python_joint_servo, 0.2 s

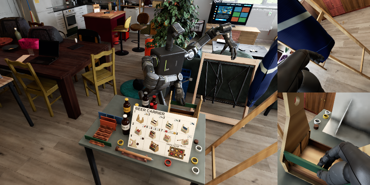R joints 95 27 -108 132 47 -95 155, 387 -58 127, 19 31 -93, 78 -63 -5, 2, tips 15 39 125, 24 55 125, 6 55 124, -10 43 56, -22 42 51. L joints 18 119 22 112 115 -79 31, 337 357 459, 0 0 -100, -100 0 0, 96, tips 15 12 123, 24 -105 124, 6 -106 125, -10 -40 66, -21 -39 60. Torso joints 311. Base. Camera 1176 -856 993, -73 35 -59, 42 91 1
right.servo_j([1.666, 0.464, -1.881, 2.300, 0.822, -1.662, 2.708])
right.gripper.move(0.002)
right.move_thumb(0.015, 0.039, 0.125)
right.move_index(0.024, 0.055, 0.125)
right.move_middle(0.006, 0.055, 0.124)
right.move_ring(-0.010, 0.043, 0.056)
right.move_little(-0.022, 0.042, 0.051)
left.servo_j([0.308, 2.077, 0.387, 1.959, 2.000, -1.378, 0.535])
left.gripper.move(0.096)
left.move_thumb(0.015, 0.012, 0.123)
left.move_index(0.024, -0.105, 0.124)
left.move_middle(0.006, -0.106, 0.125)
left.move_ring(-0.010, -0.040, 0.066)
left.move_little(-0.021, -0.039, 0.060)
torso.move(0.311)
base.move(0.000, 0.000, 0.000)

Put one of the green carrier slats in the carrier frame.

right.servo_j([1.665, 0.467, -1.885, 2.298, 0.817, -1.654, 2.696])
right.gripper.move(0.000)
right.move_thumb(0.017, 0.052, 0.121)
right.move_index(0.022, 0.049, 0.123)
right.move_middle(0.006, 0.050, 0.122)
right.move_little(-0.021, 0.041, 0.051)
left.move_index(0.023, -0.106, 0.124)
left.move_ring(-0.010, -0.041, 0.066)
left.move_little(-0.021, -0.039, 0.059)
